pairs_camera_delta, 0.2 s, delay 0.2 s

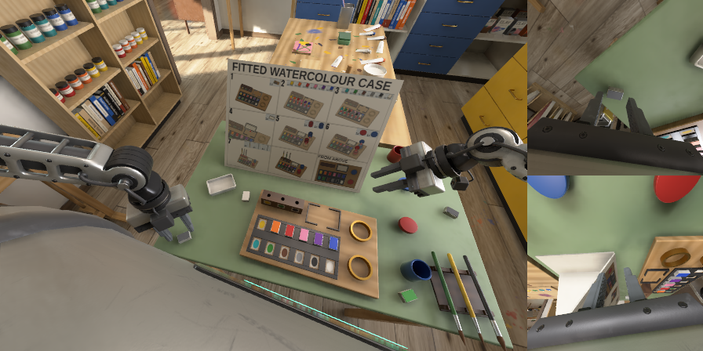R 300 17 511, -53 32 79, -12 89 -44, 32. L -206 135 476, 9 70 70, 90 -36 25, 42. Base. Head 20 56. Camera 509, 0 -56 -83

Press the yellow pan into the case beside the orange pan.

R: position x=+89 y=-27 z=+20 rotation rx=+0.3 ry=+11.8 rz=+26.8 | L: position x=+0 y=+0 z=+0 | head pan=-0.1 tilt=+0.0
